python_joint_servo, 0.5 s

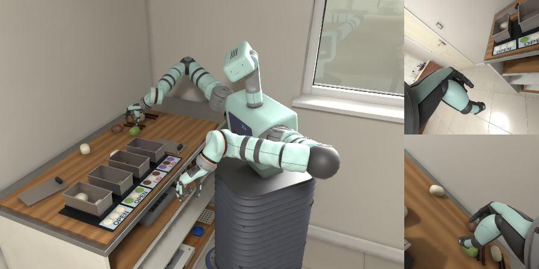R joints 105 107 -99 130 76 -94 131, 471 -445 134, 19 -15 -97, 65 -72 24, 25, tips 12 13 105, 12 65 105, 5 36 62. L joints 117 98 -91 132 101 -78 85, 461 270 185, 0 0 -100, -100 0 0, 26, tips 13 -13 105, 12 -65 105, 6 -37 62. Torso joints 196. Base. Camera 765 1055 849, -36 -81 -47, -91 41 -1
right.servo_j([1.836, 1.864, -1.736, 2.266, 1.318, -1.634, 2.288])
right.gripper.move(0.025)
right.move_thumb(0.012, 0.013, 0.105)
right.move_index(0.012, 0.065, 0.105)
right.move_middle(0.005, 0.036, 0.062)
left.servo_j([2.038, 1.719, -1.596, 2.301, 1.760, -1.356, 1.487])
left.gripper.move(0.026)
left.move_thumb(0.013, -0.013, 0.105)
left.move_index(0.012, -0.065, 0.105)
left.move_middle(0.006, -0.037, 0.062)
torso.move(0.196)
base.move(0.000, 0.000, 0.000)

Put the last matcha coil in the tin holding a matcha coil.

right.servo_j([1.730, 2.119, -1.884, 2.298, 0.813, -1.329, 2.228])
right.move_thumb(0.013, 0.013, 0.105)
left.servo_j([2.040, 1.717, -1.596, 2.297, 1.762, -1.358, 1.486])
left.gripper.move(0.025)
left.move_thumb(0.013, -0.012, 0.105)
left.move_index(0.012, -0.064, 0.105)
base.move(0.000, 0.000, 0.001)
